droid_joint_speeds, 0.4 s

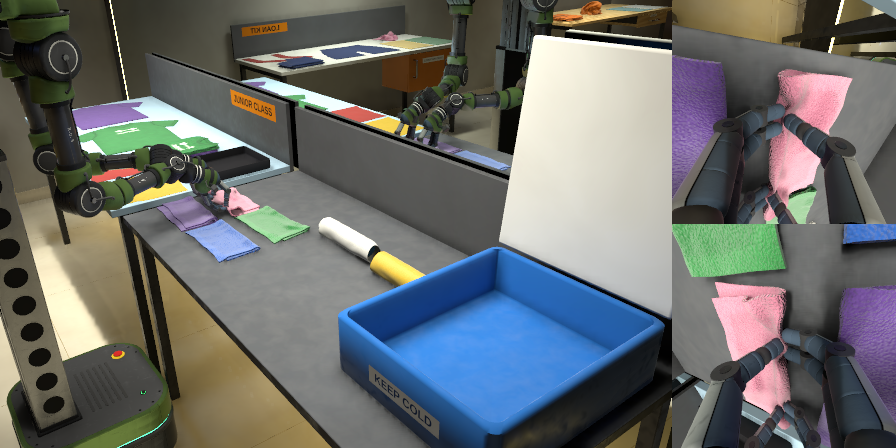R joints -23 -6 97 -40 -34 -135, 554 -88 828, 42 0 -91, -91 1 -42, 0, tips 0 -8 145, 12 6 145, -12 6 146. L joints -28 -1 92 -44 -37 -130, 570 45 828, 42 0 -91, 91 -1 42, 0, tips 0 8 146, 12 -8 146, -12 -9 146. Torso joints 668. Base. Camera -242 -1892 1644, 52 74 -42, 81 -59 -4

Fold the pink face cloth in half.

[-0.03, -0.05, 0.04, -0.07, 0.00, 0.08, 1.00, 0.000, 0.000, 0.000, 0.000, 0.000, 0.000, 0.000, 0.000, 0.000, -0.02, -0.03, 0.03, -0.06, -0.01, 0.04, 1.00, 0.000, 0.000, 0.000, 0.000, 0.000, 0.000, 0.000, 0.000, 0.000, 0.000, 0.000, 0.000, 0.000]
